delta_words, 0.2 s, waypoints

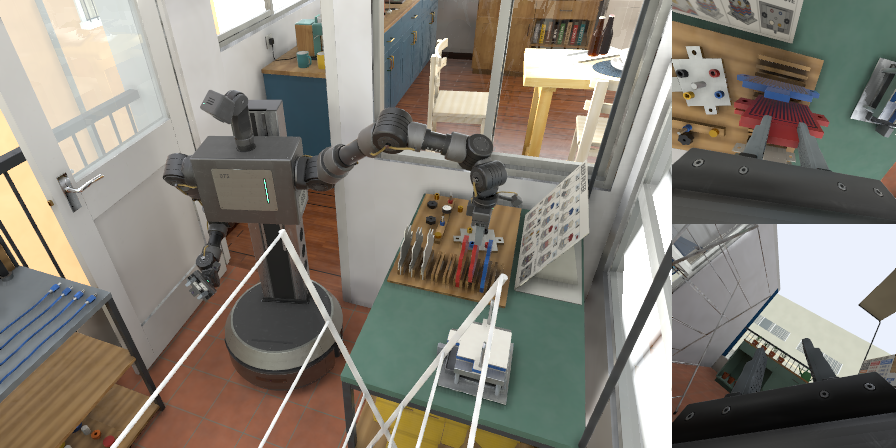R -573 1150 1208, 7 -56 -83, -61 -68 40, 50. L 371 890 1106, 0 100 0, -38 0 -93, 36. Base. Camera 1862, -4 59 80, 100 6 0

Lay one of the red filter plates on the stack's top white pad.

R right 0 L left 10 up 48 near 25 tipaway 0 close 36 B500500500
